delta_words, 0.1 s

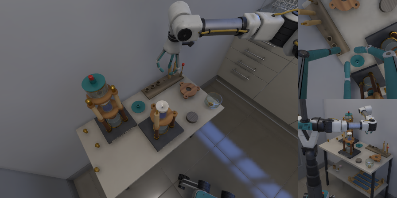R 77 553 557, -7 99 9, -41 5 -91, 36, tips 0 -25 199, 21 12 199, -21 12 199. Base. Camera 835, -3 83 56, 100 4 0

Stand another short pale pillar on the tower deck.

R right 16 down 27 away 71 tipaway 1 close 1t500500500i500500501m500500500 B500500500
